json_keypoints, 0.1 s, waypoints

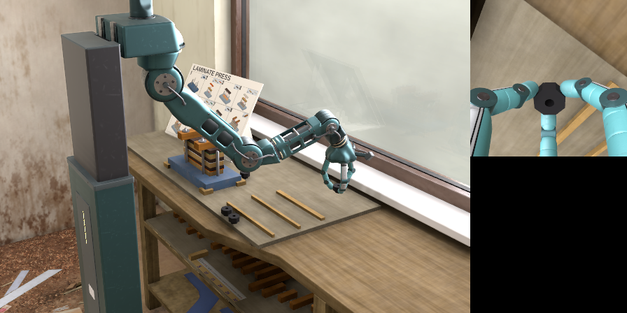R 625 -131 89, 1 0 -100, -100 -8 -1, 30, tips 0 -22 152, 21 12 152, -21 12 153. Base. Camera -606 -1534 926, 48 80 -37, 86 -51 0
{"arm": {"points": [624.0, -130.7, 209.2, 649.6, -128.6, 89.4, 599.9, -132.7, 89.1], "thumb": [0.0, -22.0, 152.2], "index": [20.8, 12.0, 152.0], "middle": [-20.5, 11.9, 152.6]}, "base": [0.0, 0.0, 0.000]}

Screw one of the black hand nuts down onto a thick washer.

{"arm": {"points": [624.9, -130.5, 241.0, 642.5, -129.1, 121.0, 607.1, -132.3, 121.0], "thumb": [0.0, -10.9, 147.5], "index": [8.1, 4.7, 146.4], "middle": [-5.9, 4.1, 145.8]}, "base": [-0.1, 0.0, 0.000]}
